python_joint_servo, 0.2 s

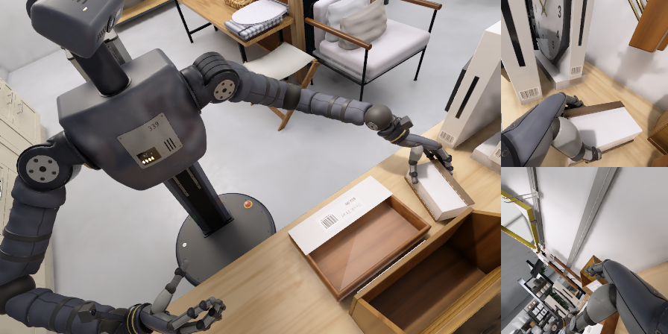R joints 32 52 -55 110 11 26 132, 466 -54 239, -24 96 17, 96 20 22, 96, tips 15 -12 123, 21 106 124, 4 106 125, -13 107 122, -28 104 102. L joints -13 45 27 93 37 -44 72, 501 611 48, 65 -27 -71, -36 -93 3, 79, tips 16 0 125, 21 -93 126, 4 -94 125, -13 -94 122, -28 -95 107. Torso joints 612. Camera 708 60 760, -62 17 -77, 50 84 -22
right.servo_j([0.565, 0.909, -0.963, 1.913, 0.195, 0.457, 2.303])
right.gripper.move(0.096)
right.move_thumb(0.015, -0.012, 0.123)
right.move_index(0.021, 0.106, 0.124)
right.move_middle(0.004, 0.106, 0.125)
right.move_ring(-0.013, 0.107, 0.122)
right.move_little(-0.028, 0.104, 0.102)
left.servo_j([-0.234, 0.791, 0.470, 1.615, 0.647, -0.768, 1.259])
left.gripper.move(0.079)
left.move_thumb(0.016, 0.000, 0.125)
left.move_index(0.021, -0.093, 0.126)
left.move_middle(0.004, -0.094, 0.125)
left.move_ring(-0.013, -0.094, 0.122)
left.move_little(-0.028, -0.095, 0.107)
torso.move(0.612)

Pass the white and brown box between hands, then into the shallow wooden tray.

right.servo_j([0.563, 0.909, -0.962, 1.913, 0.195, 0.459, 2.302])
left.servo_j([-0.247, 0.814, 0.479, 1.638, 0.655, -0.788, 1.285])
left.gripper.move(0.064)
left.move_thumb(0.015, -0.027, 0.124)
left.move_index(0.020, -0.080, 0.126)
left.move_middle(0.004, -0.088, 0.125)
left.move_ring(-0.012, -0.091, 0.122)
left.move_little(-0.028, -0.092, 0.108)
